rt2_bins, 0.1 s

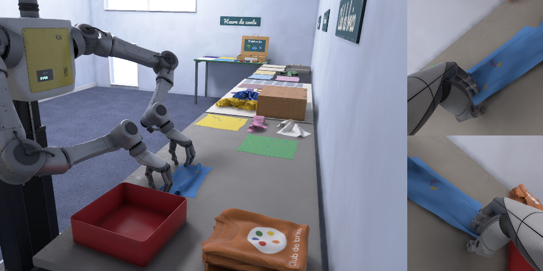R 566 -24 17, 4 0 -100, 100 6 4, 26, tips 15 30 134, 25 72 135, 6 72 135, -11 73 131. L 552 213 17, 3 0 -100, -100 -6 -3, 26, tips 15 -30 134, 25 -71 135, 6 -72 135, -11 -73 131. Base. Camera 1042 -972 586, -30 90 -33, 95 32 3

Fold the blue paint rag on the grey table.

0 128 128 128 128 128 128 200 128 131 128 127 127 128 128 126 128 128 126 128 128 128 128 128 128 128 196 128 126 128 128 128 128 127 129 127 128 130 128 128 128 128
